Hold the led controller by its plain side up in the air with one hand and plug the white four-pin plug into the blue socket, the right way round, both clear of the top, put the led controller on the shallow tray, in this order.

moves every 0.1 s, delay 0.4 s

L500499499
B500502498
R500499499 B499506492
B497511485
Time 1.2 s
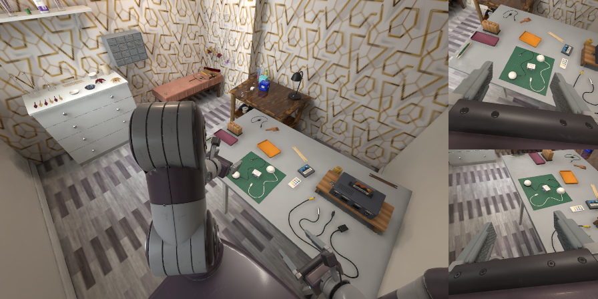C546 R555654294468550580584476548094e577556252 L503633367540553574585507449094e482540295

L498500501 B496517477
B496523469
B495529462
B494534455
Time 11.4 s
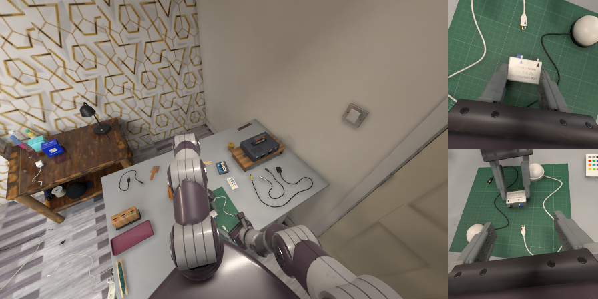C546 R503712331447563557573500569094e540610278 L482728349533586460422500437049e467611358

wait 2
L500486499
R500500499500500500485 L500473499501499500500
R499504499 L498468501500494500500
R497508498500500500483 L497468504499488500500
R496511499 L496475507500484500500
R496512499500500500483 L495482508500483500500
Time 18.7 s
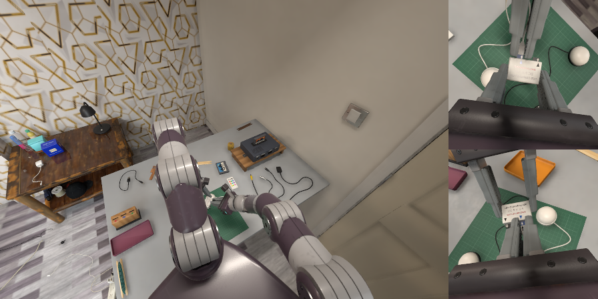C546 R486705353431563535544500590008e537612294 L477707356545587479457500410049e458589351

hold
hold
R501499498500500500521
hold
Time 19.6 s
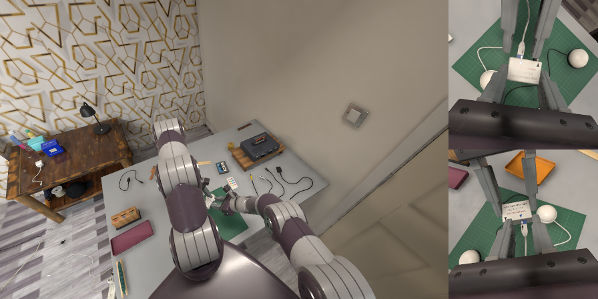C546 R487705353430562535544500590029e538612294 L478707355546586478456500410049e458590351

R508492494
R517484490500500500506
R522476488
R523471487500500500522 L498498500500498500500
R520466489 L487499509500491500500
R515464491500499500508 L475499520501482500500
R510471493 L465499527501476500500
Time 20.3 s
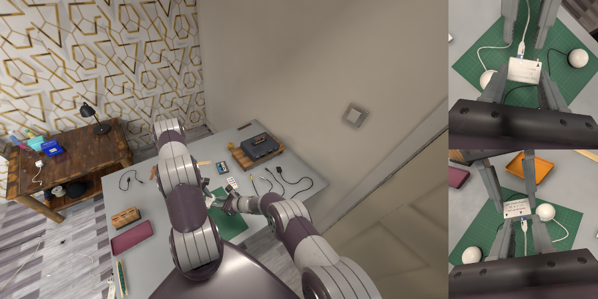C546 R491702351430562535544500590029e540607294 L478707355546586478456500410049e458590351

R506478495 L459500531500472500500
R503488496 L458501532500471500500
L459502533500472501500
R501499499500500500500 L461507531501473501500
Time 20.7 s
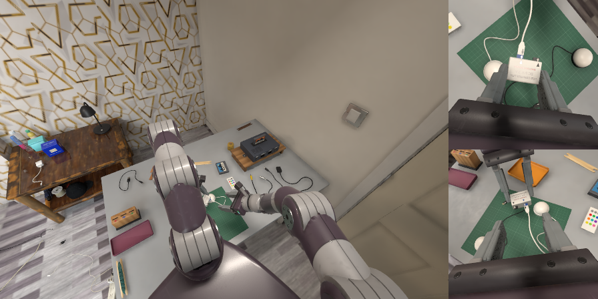C546 R499688347430562535544499590059e545592291 L472706360549586485470500405049e452591350

L463512529501474500500
L466519526501477500500
L470524522501480501500
L476522517501484501500
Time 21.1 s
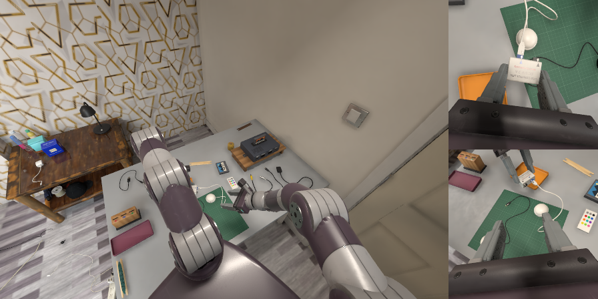C546 R501682346430562535544500590059e547587289 L454707374551586505511500401049e441595346

L484517511501489501500
L492509505500494501500
L498502501
hold
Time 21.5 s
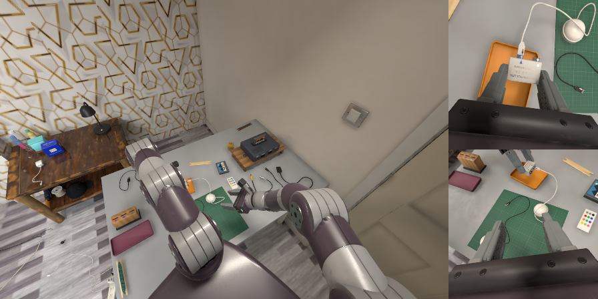C546 R501682346430562535544499590059e547587289 L439715386547585523544499410049e435607344

hold
hold
L496505497
L493511496
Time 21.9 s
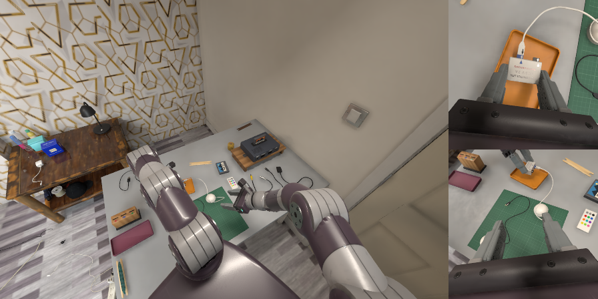C546 R501682346430562535544499590059e547587289 L434720389544586528554500416049e433613343

L494512496
L497510497
L499508498
L500506499
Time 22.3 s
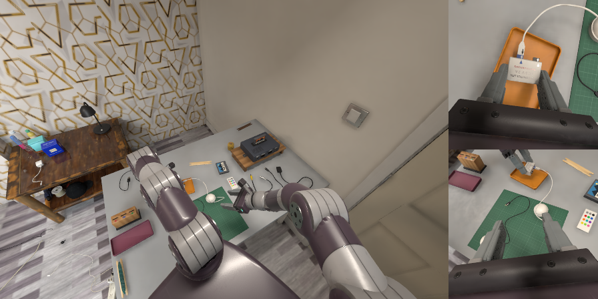C546 R501682346430562535544500590059e547587289 L433722389544586527553500415049e433614343

L500503499
L500501498500499501510
L500501498500499501508
L501500499500500500500
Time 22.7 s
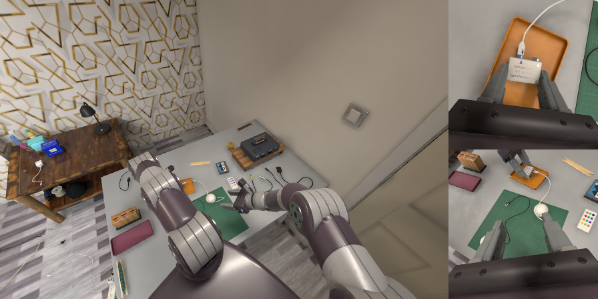C546 R501682346430562535544499590059e547587289 L432727388544586527553500415049e432620342

L501499499
hold
hold
hold
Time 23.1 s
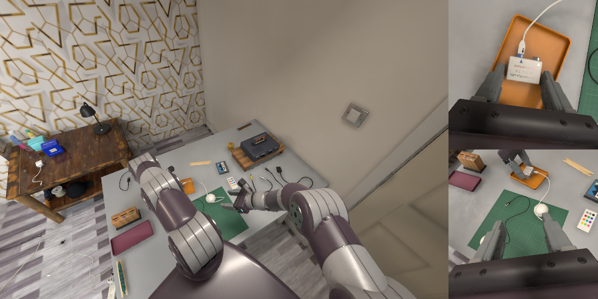C546 R501682346430562535544500590059e547587289 L431728388543586528554501416057e432620342

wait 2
L499486498
L499472496500500500508
L503464489
L508461483500501500514
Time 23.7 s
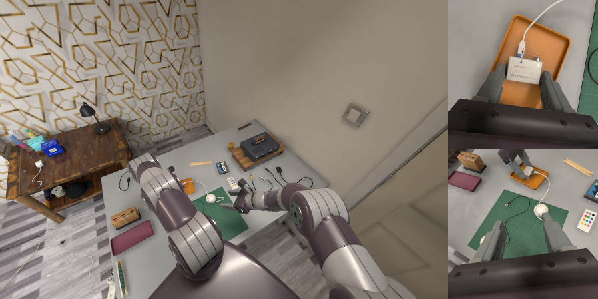C546 R501682346430562535544499590059e547587289 L432728388543586528554500416057e432621342

L513462477
L516467474499500499506
L514474477
L511482483
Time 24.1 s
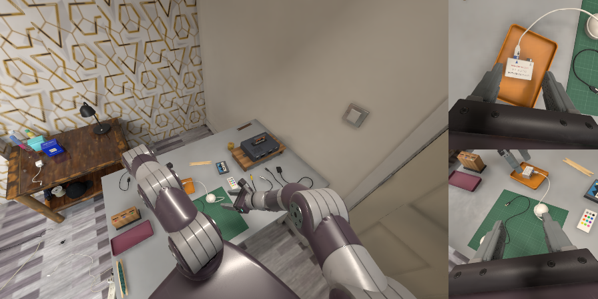C546 R501682346430562535544500590059e547587289 L432716385543586528554501416078e432610342

L506490491
L503496496
hold
hold
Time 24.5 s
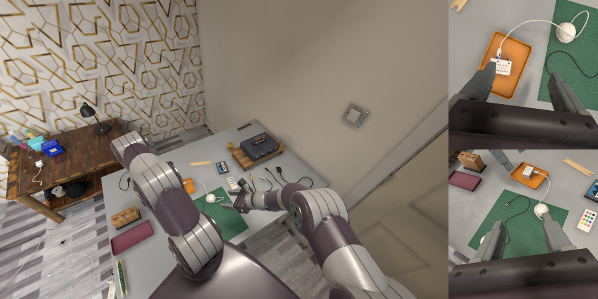C546 R501682346430562535544500590059e547587289 L437704376543586528554501416085e433592338

hold
hold
hold
hold
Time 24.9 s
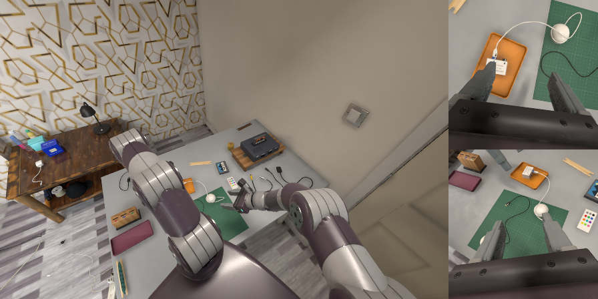C546 R501682346430562535544499590059e547587289 L439702375543586528554500416085e434590337

hold
hold
hold
hold
